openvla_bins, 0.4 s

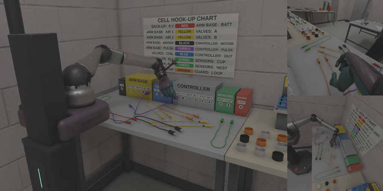R 184 8 1345, 52 83 19, -13 30 -94, 9, tips 17 30 106, 17 64 108, 7 44 74, -10 40 65, -22 40 59. Base. Camera 509, -4 -96 -29

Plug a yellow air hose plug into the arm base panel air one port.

125 139 87 132 215 156 23 128 128 128 128 128 128 128 128 128 128 128 128 129 127 128 128 128 128
